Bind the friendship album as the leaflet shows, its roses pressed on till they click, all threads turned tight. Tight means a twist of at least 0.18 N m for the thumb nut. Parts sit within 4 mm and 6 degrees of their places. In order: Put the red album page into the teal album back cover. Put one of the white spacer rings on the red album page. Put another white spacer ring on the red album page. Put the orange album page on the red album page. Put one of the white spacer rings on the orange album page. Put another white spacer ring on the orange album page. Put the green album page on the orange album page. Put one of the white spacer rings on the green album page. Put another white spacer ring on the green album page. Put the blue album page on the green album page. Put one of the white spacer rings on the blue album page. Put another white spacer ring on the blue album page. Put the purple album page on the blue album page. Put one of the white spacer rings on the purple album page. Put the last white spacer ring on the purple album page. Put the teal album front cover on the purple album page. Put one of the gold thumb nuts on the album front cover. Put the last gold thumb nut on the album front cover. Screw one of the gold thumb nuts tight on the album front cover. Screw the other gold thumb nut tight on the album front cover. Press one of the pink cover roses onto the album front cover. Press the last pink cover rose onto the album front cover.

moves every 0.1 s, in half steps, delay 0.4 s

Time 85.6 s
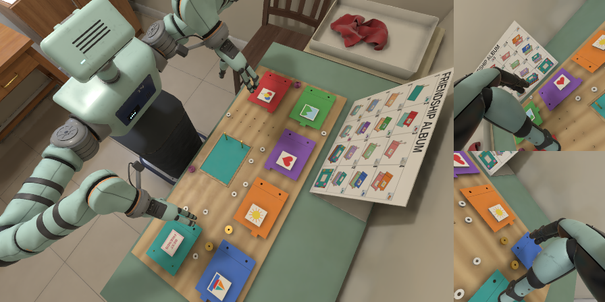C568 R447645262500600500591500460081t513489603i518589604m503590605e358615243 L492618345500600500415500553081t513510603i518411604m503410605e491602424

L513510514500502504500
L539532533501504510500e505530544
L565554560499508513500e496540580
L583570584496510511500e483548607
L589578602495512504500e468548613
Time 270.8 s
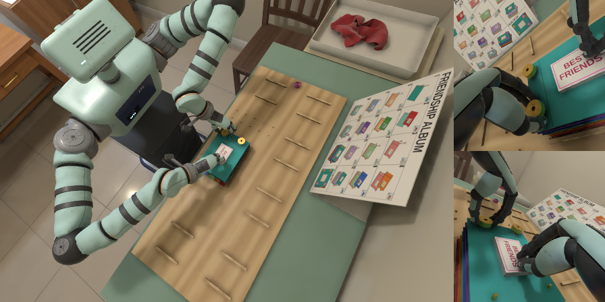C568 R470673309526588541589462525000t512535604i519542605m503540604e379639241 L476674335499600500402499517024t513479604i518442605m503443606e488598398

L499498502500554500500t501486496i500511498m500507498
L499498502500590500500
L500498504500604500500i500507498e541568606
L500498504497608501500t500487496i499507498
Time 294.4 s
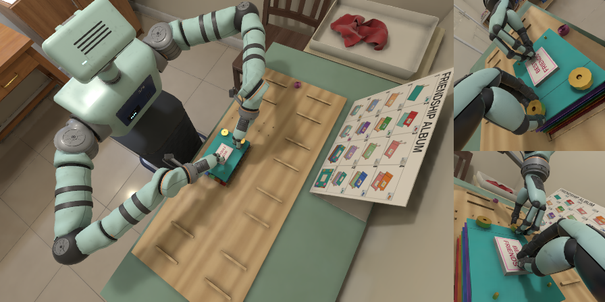C568 R470673309526588540589462525000t512536604i519542605m503541605e379640241 L491674326501600500551499586019t512477604i519445606m504445605e500628417

L498496503501416498500t500502500m500497501
L499498502500402500500t500503500i500497500m500496500
L498498499500400500500t501505500i500494500m500495500
L498496499500400500500t500503500i499495500e491448541
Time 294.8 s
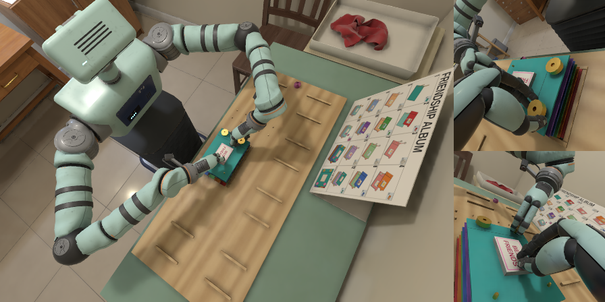C568 R470673309526588541589462525000t512536604i519542605m503541605e379639241 L491674326500600500590500543022t513479604i519444605m504445604e500633405

L497498501497400501500
L497496501497400501500i499500499
L496496500498400499500
L497496498498400499500i500501500
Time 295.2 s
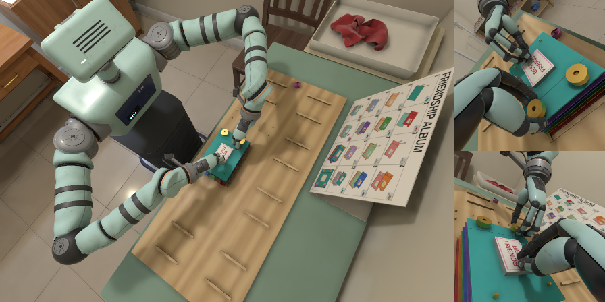C568 R470673309526588540589462525000t512536604i519542605m503541605e379639241 L491674326501600501542499591028t512482604i519441606m504441605e499627418

L499496497498400499500
L501496498501400498500i500499500
L501496498501398498500t500495500i500505500m500504500
L500496500501400498500e462446400
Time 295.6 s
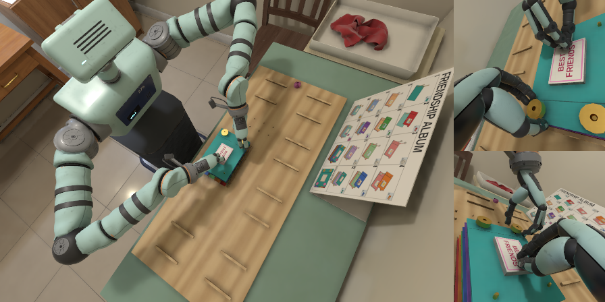C568 R470673309526588540589462525000t512536604i519542605m503541605e379639241 L491674326500600501459499591032t512483604i518439605m504438605e497614417

L499496502500426496500m500504500
L499494502500466496500t500496500i500505500m500504500
Lt500501500i500505500m500504500
Rt500502499 Li500501500m500504500
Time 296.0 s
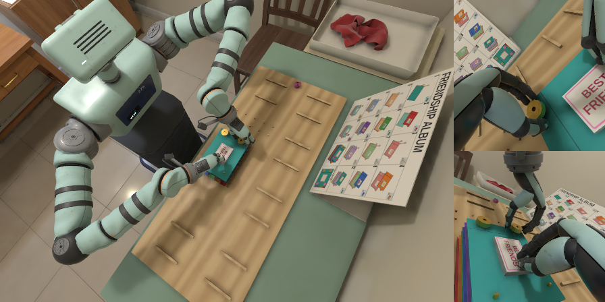C568 R470673309526588540589462525000t512536604i519542605m503541605e379639241 L491674325499600500411499546031t512483604i518439605m504439605e494607404

Lm500505500
L497498501500526500500t500499500i500502499m499500500
L497498501500568500500t501492498i500507498m500501499
L498498503499592502500t501487497i499510497m500503498
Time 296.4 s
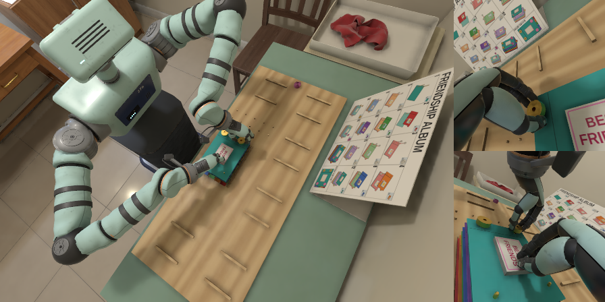C568 R470673309526588541589462525000t512536604i519542605m503541605e379639241 L491673325500600500401500514022t512479605i518444606m504444605e489601395

L498498503499598502500t501484496i499512497m500505498
L498498503500600500500t501485496m500505498
L498498503498600499500i500512496
L499498502499600502500i500513496
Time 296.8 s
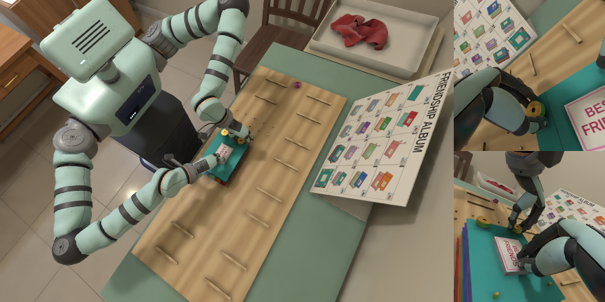C568 R470673309526588541589462525000t512536604i519542605m503541605e379639241 L491674325500600500407500538022t512480604i518445605m503445605e492604401

L501498503499600502500
L501498503499600502500i499512496
Rt501502499 L499498502499600502500
L499498502499600502500
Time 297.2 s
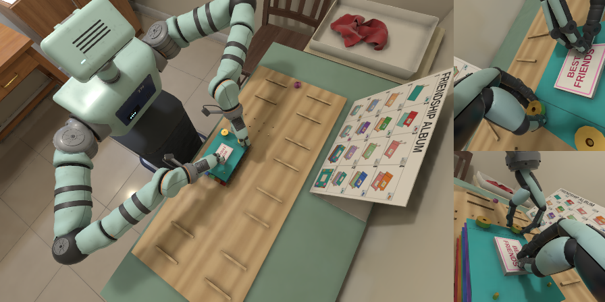C568 R470673309526588541589462525000t512535604i519542605m503541605e379639241 L490674326501600501459499591019t513477604i518445606m503446605e497615418

L499498502499600502500
L500498500501600503500t500494499i500506499m500502500
L500498500501598503500t500501500i501500500m500499500
L499496502499546502500t500501500i500499500e498504455
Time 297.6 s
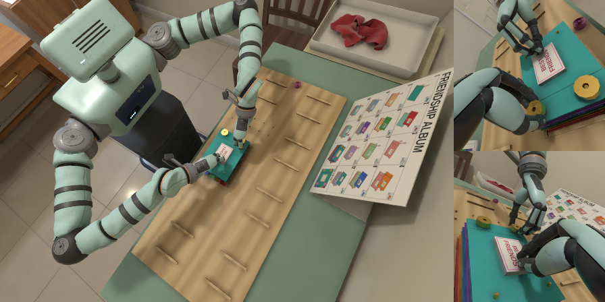C568 R470673309526588540589462525000t512535604i519542605m503541605e379639241 L491674326501600501534499594019t513477604i518446605m503446605e499625420

L497498501500466500500t500502500i500499500m500498500
L499498502501416498500t500502500i499498500m500497500
L499496502500402500500t500503500i500497500m500496500
L497496501500400500500t500503500i500496500m500496500
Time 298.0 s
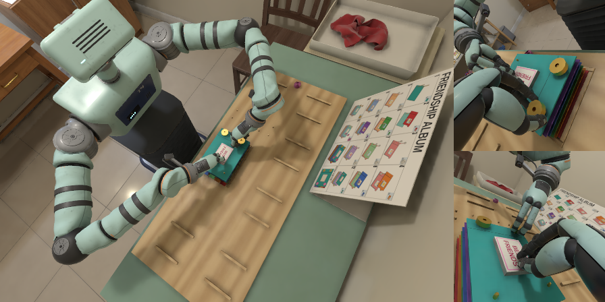C568 R470673309526588540589462525000t512535603i519542605m503541605e379639241 L491674326500600500589500545020t513478604i518445606m503445605e499632405

L498496499500400500500t500502500i500496500e489446540
L498496499497400501500m500498500
L496496500497400501500
Rt501503500 L496496500500400500500m500499500
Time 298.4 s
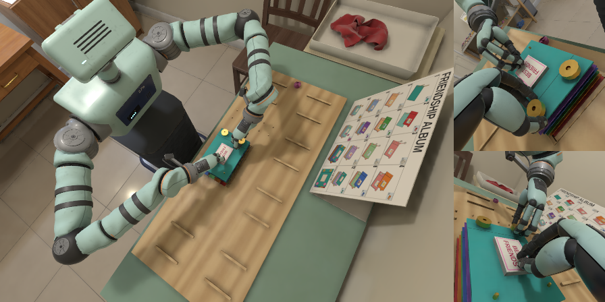C568 R470673309526588540589462525000t512535603i519542605m503541604e379639241 L491674326501600501559499581026t513481604i518442606m503443605e500629416

L498496499500400500500
L499496497498400499500
L499496497499400497500i500503499
L501496498501398498500t500495500i500507499m500504500
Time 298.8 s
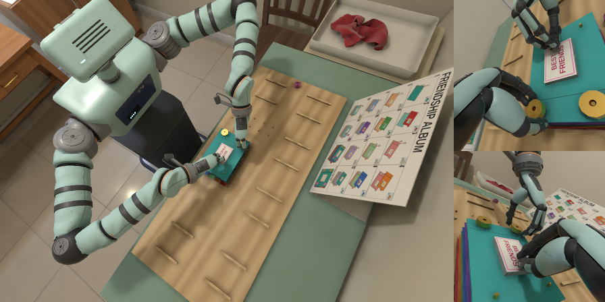C568 R470673309526588541589462525000t512535603i519542605m503541605e379639241 L491674326500600501486499599031t513483604i518438606m503440605e497617421

L501496498501400498500e462448400
L500496500502426497500m500504500
L499494502500466496500t500499500i500504500m500504500
Lt500501500i499500500m500504500
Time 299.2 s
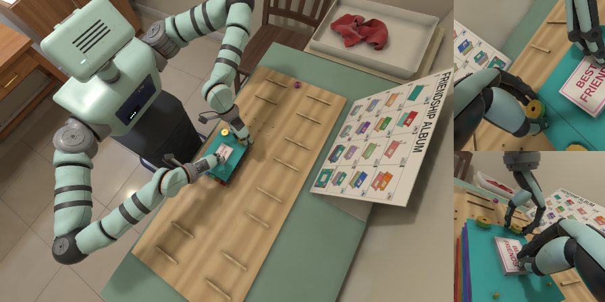C568 R470673309526588540589462525000t512536604i519542605m503541605e379639241 L491674326499600500422499562031t513483604i518439606m503439605e494608409

Li499499500m500504500
Lt500499500i499500500m501500500
L497498501502526501500t500492498i500505499m501501499
L497498501502568501500t501487497i500509498m500503499
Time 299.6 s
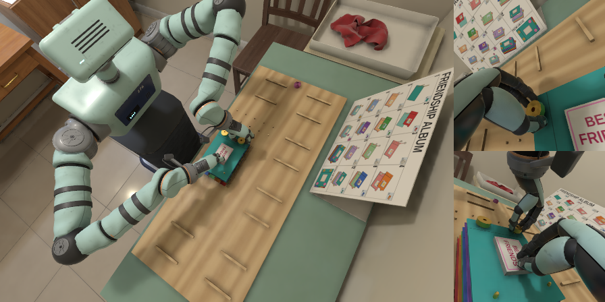C568 R470673309526588541589462525000t512536604i519542605m503542605e379639241 L491674325500600500401500514023t513479604i518444605m503443605e488600395

L498498503500592500500i500508498
L500498504498598499500i500508498
L500498504499600502500t500488497i499509497m501505498
Rt500502499 L500498504499600502500t500486496i499510497
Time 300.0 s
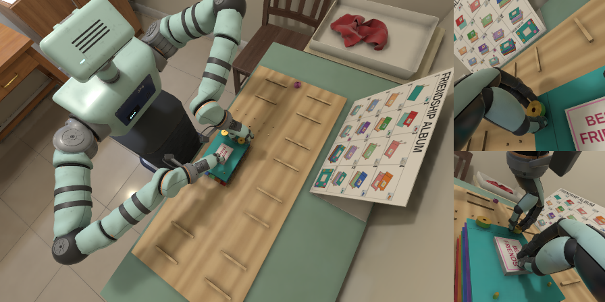C568 R470673309526588541589462525000t512536604i519542605m503541605e379639241 L491674325500600500402500522022t513479604i517444605m504444605e489601397

L501498503497600501500t500485496
L501498503499600502500
L501498503499598502500
L502498501499598502500
